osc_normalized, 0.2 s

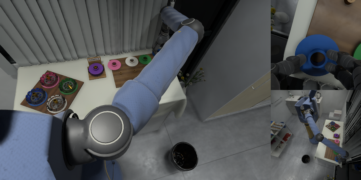R 876 -690 944, -1 4 -100, -38 92 4, 42, tips 0 -32 177, 15 32 178, -15 31 178. Base. Camera -48 -267 1908, 50 -14 -86, -16 -99 7

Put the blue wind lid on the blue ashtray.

[0.000, 0.000, 0.000, 0.000, 0.000, 0.000, 0.54, 0.000, 0.022, 0.000, 0.000, 0.021, 0.001, 0.000, -0.020, 0.000, 0.000, 0.000, 0.000]
